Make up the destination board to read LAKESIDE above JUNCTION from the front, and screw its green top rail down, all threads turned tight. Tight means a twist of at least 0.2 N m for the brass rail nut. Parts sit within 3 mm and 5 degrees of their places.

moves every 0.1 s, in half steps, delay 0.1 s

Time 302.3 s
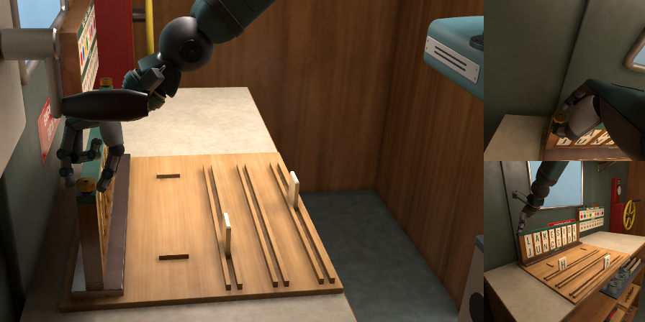C526 R446601433488590458403500526021t515521624i515571626m507544566e551505470

R499498493530468496500m499500505
R494496489557436495500m499499504
R496496487571416501500m500500502
R502498487569410511500m500500502
R506498489565408520500
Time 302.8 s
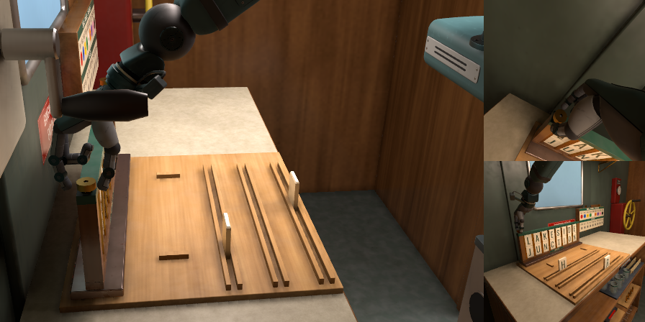C526 R446602432500600493402499480020t515522624i515572626m506543573e550512467

R509498489562410532500t500504501i500494500
R511504492560414544500
R513504493555424553500t500505500i500494500
R511504497535452536500t500501500i500493500
R504500499513484513500i500494500
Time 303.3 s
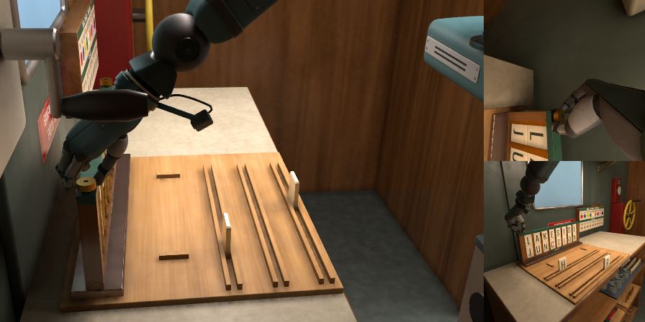C526 R447602431457585531441499419014t515525625i515566626m506544574e553505464

R496500501492512489500t500502499i500497499
R494498503479528473500t501512497i502491497m500500498
R493496504473538470500t502520494i503484494m500500497
R494496503472542471500t502514497i502488496
R494496503471544476500t502512497i501490497m500500497
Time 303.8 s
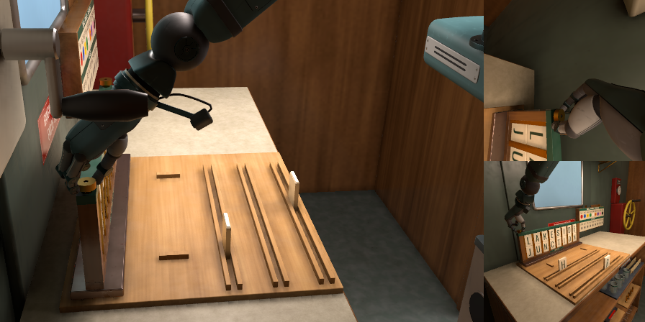C526 R446602432474593526428500430011t514527624i516563625m506544572e551509465

R496496504471544478500t503514497i501488496m500500497
R497496506470544481500t504517495i502486495m500500497
R497498506470546484500t504519495i502484495m500500497
R499498504469546488500t505521494i503482494m500500497
R500498506468546490500t505523493i503480493m500500497
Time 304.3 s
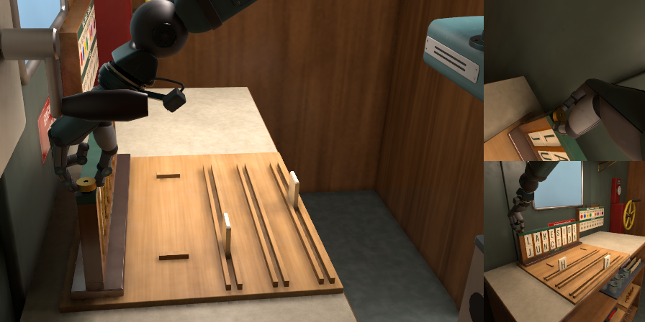C526 R446602432497600508408500460011t514527624i516562625m506544569e550513466

R500498506466546494500m500500497
R501500504466546497500m500500497
R501500504465546498500
R503500506463544500500
R504500504462542504500t507522493i504480492m500501499
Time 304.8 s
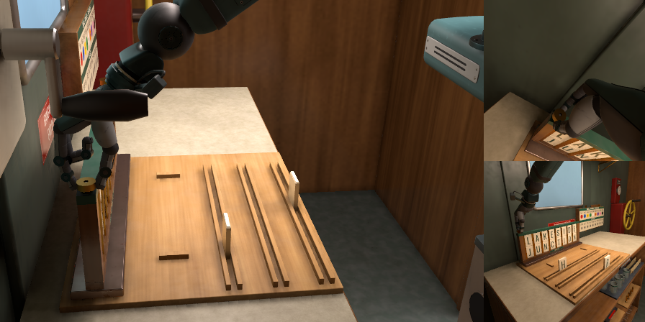C526 R446602433499597476400500504010t513528624i515562625m506544564e550508469

R506500503465538507500
R504500501476524507500
hold
R499498496499502501500
R499498496500500500500
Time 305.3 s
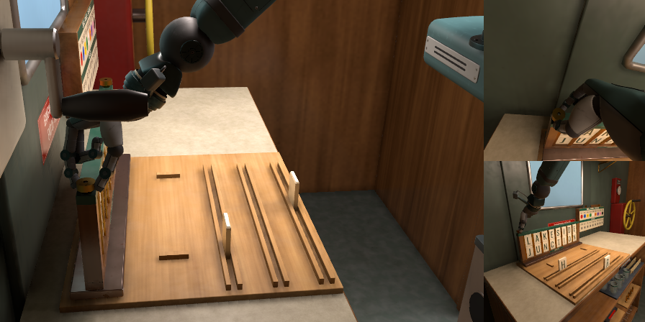C526 R447602433488590458403500526010t513529624i517562625m506545563e551505470

hold
Rt506516496i501484495
Rt502505499i500495499
Rt500499500i500501500
Rt500497500i501503500
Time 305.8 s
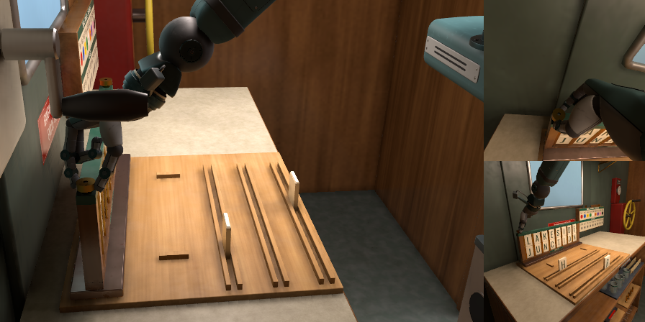C526 R447602433489590457404500526011t512528624i516563626m506545563e551505470

Rt501495500i501505500
Rt502494500i500507500m500499505
Rt503496500i499506500m500500506
Rt502499500m500500506
R501498499506494500500i499501500m500500506
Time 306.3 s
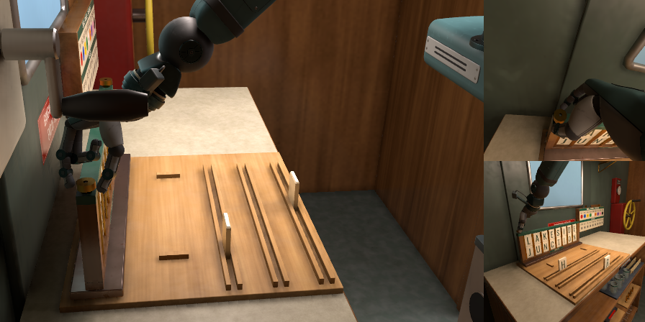C526 R446602432489590458403500526022t514521624i516571626m506544568e551505469

R499498493531468497500m500499505
R496496487557436495500
R496496484571416501500
R500498486569410511500m500500501
R506500489565408520500
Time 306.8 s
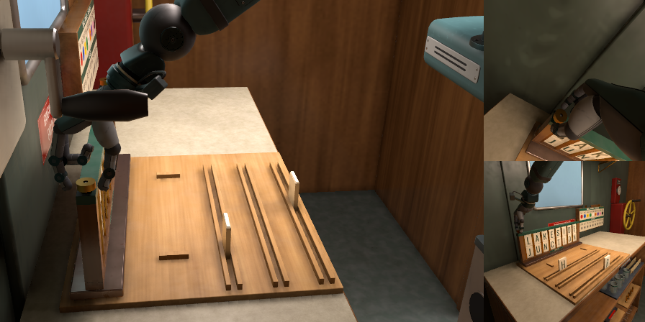C526 R446601432500600493402499480021t515522624i516572626m506544573e550512467

R509498489562410532500t500504501i499494500
R513502490560414544500
R513504493555424553500t501505500i500494500
R511504497535452536500t500506500i500493500
R504502499513484513500t500502500i500493500
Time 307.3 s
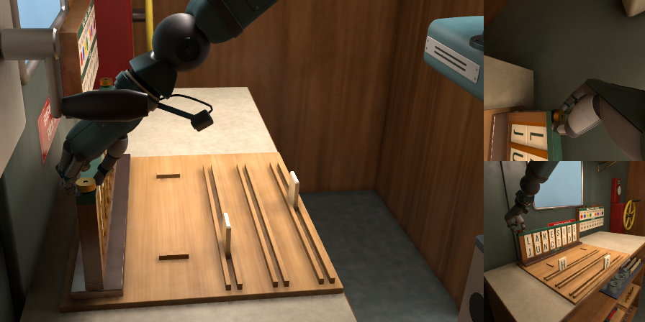C526 R447601431461587529438499422015t515525625i515566626m506544574e552506464

R497498500492512489500i501493500
R493498501480528474500t501509497i502491497m500500499
R493496504473538470500t502519494i503485494m500500497
R494496506472542471500t503526492i504479491
R494498506471544476500m500500497
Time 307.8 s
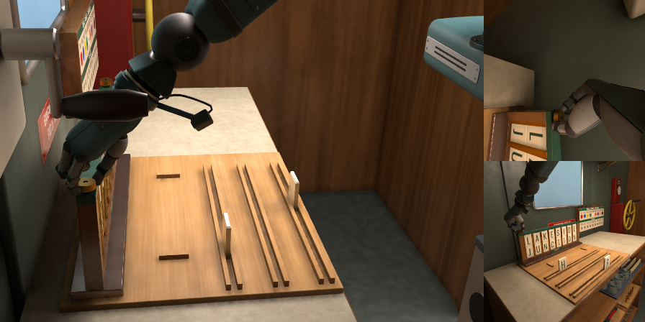C526 R447601431471592527431500427011t515527625i516562626m507544573e552508465

R496498504471544478500i502478491m500500497
R496498504470546481500i501478491m500500497
R497498506470546484500t505524492m500500497
R499498507469546488500
R499498507468546490500m500500497
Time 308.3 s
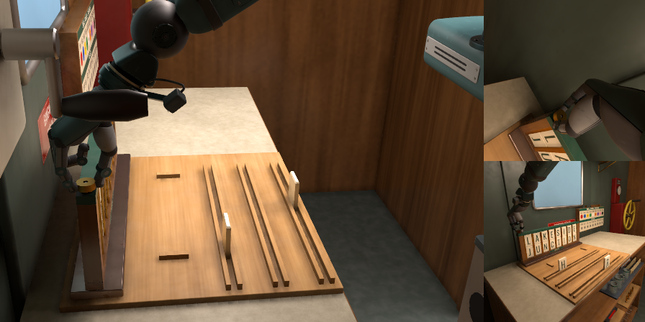C526 R446601431498600505407500464010t513528624i515562625m507544568e550512467

R500500508468546493500
R501500507466546494500
R503500509465546498500t507523493i504479492m500500497
R503500509465544501500
R506502509462542504500
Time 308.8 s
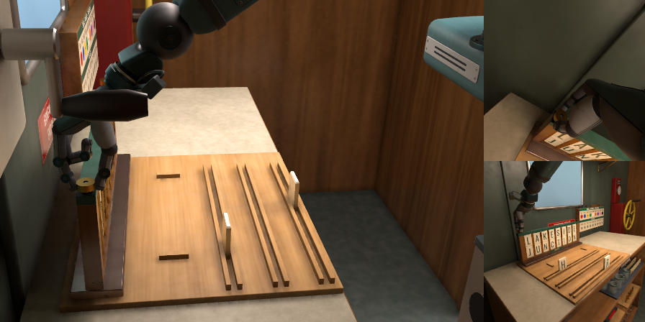C526 R446601432500598479400500500010t512528624i515562625m507544565e550510468

R504502507463540505500
R504502504476526504500
Rt509523492i502478491m500501500
hold
hold
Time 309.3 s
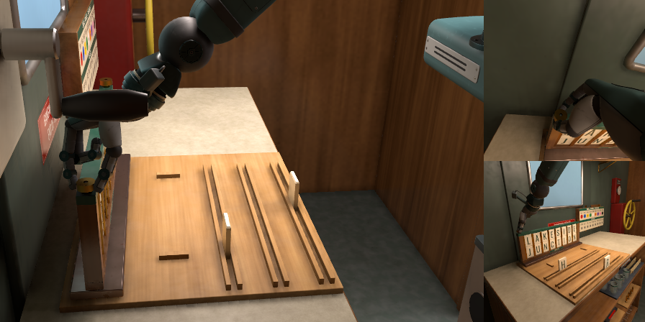C526 R447602432489590457403500526010t512529624i517563626m507544563e551505469

Rt505511497i501488496
Rt500499500i501499500m500499500
Rt500497500i501502500
Rt500496500i500504500
Rt502493500i500508499m500500503
R500498503t503494500i499507499m500500506
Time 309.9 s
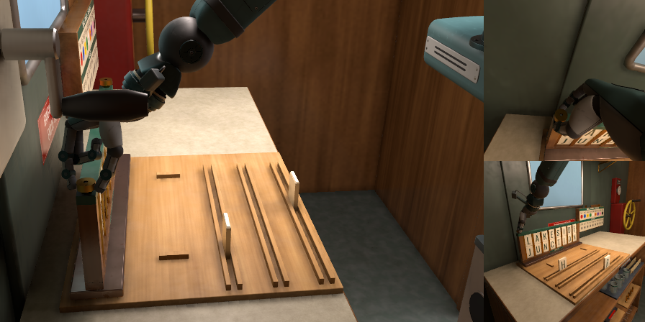C526 R447602432489590458403500526014t511526624i517566626m507544563e551506469

Rt503497501i499504500m500500506
Rt502500500m500500506
R499498496516482499500i499499500m499500505
R496498490545450495500t501501500m499500504
R494496486565424498500m500500503
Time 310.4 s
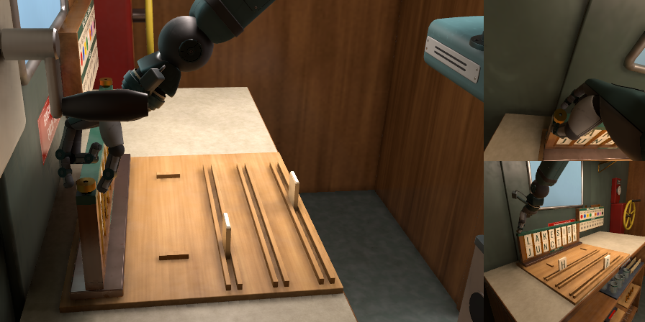C526 R447601432491591461402500522021t514522624i516572626m507544571e551506469

R499496487569412505500
R503498489566410516500m500500501
R507500490565408526500
R510502490560412539500t500505500i499496500
R513504490559416552500
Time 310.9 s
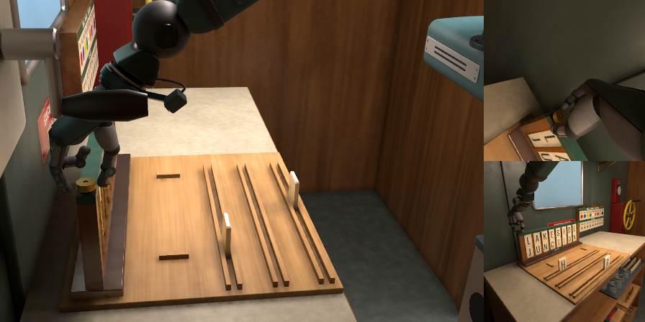C526 R446601431486597519418499443020t515522624i515571625m506543574e551510465

R513504496545438546500t500505500i500495500
R509502497525468526500t500499500i500495500
R500498500503498500500t500499500i500495500
R494498500485520479500i500495500
R491496503475536471500i501495500
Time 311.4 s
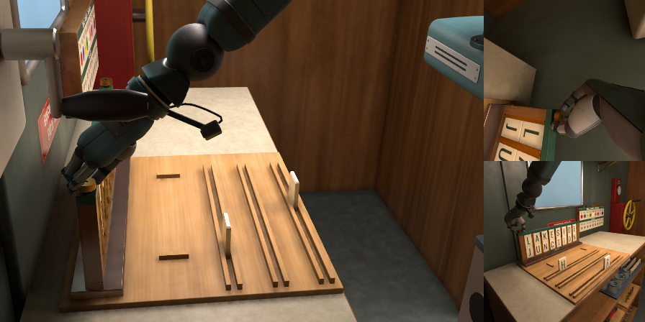C526 R447601431455584531443500418014t515525625i515565626m506543574e553505464

R493496504471540470500i501494500
R496498504471542473500t501506499i501495499
R496498504471544476500t501514497i502488496m500500497
R496500507472544480500t502522494i503480492
R497498508470546484500t503523493i503479491m500500497
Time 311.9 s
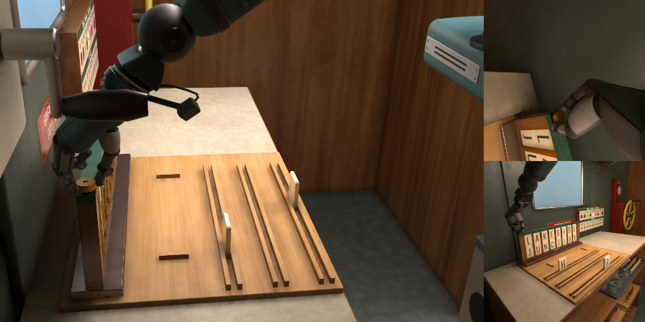C526 R446601431486597519418500442012t514525624i516562626m506544574e551511465

R497498508469546486500t505523493m500500497
R498500510469546488500t507523493m500500497
R498500513468546493500t508523493m500500497
R500500514466548494500t505521493m500500497
R501500516466546497500
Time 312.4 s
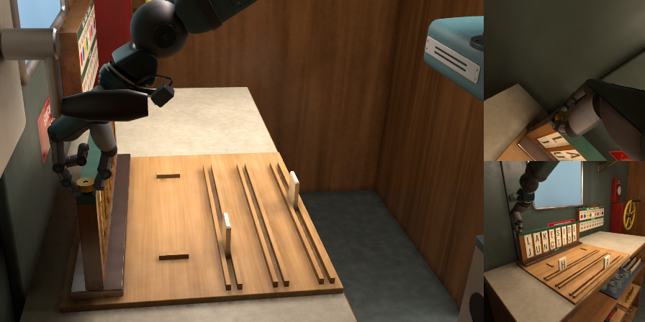C526 R446601430501600494402500479009t514528624i516560625m506544569e550512467

R501500518465546498500t505520494m500500497
R503500520463544502500
R507502518460544505500m500500497
R505502517469534505500
hold
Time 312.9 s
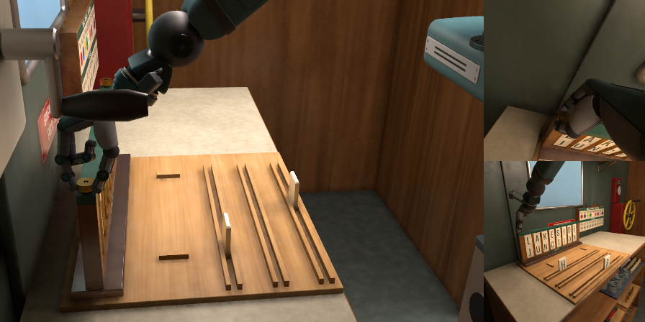C526 R446601430493593463402499518009t513528624i516560625m506544565e551507468

R507500516496506501500t500515495i503482493m500501499
R507498516
hold
R506498514501500499500
hold
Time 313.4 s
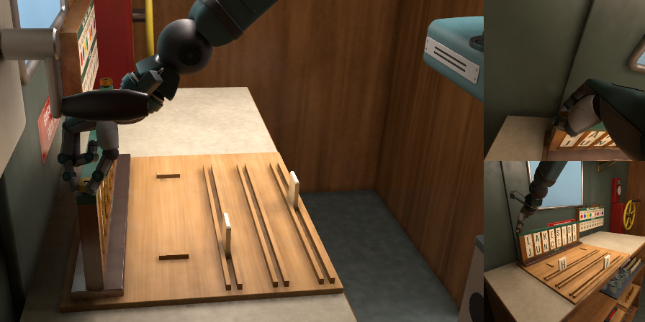C526 R446602430488590457403500526004t518532623i516559625m506545563e551506469

Rt498514495
Rt499507498i501491497
Rt500501500i500500501
Rt500498500i500502500
Rt500496500i500503499
Rt497493500i500507499m500500502
Rt495493500i500508499m500500504
